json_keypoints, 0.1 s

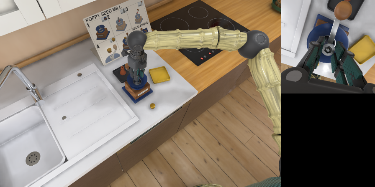R 862 -204 151, 3 -1 -100, -13 -99 1, 26. Camera 469 263 908, 34 -43 -84, -78 -62 0
{"arm": {"points": [858.5, -202.1, 270.6, 865.2, -180.5, 150.5, 859.4, -226.6, 150.9]}}

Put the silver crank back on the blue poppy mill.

{"arm": {"points": [858.7, -202.6, 264.2, 863.8, -194.0, 144.2, 861.3, -214.2, 144.4]}}
